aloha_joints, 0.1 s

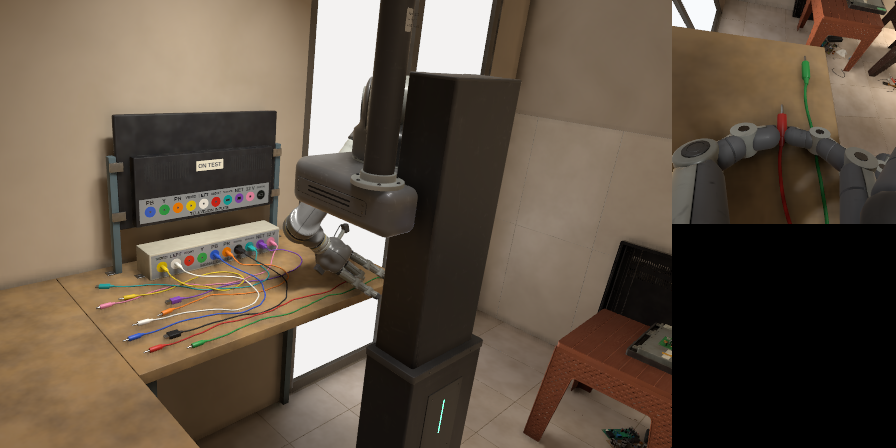R joints 50 91 31 112 87 -102 110, 367 -259 9, -12 -71 -70, -99 3 14, 4, tips 0 -17 158, 30 126 155, 0 11 161, -30 123 159. Torso joints 981. Base. Camera -623 775 675, 69 -65 -33, -66 -74 8
[0.872, 1.596, 0.550, 1.955, 1.521, -1.772, 1.912, 0.03, 0.000, -0.017, 0.158, 0.030, 0.126, 0.155, 0.000, 0.011, 0.161, -0.030, 0.123, 0.159, 0.981, 0.000, 0.000, 0.000]

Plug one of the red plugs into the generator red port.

[0.859, 1.572, 0.563, 1.995, 1.538, -1.796, 1.927, 0.00, 0.000, 0.004, 0.144, 0.030, 0.126, 0.155, 0.000, -0.023, 0.133, -0.030, 0.127, 0.154, 0.980, 0.000, 0.000, 0.000]
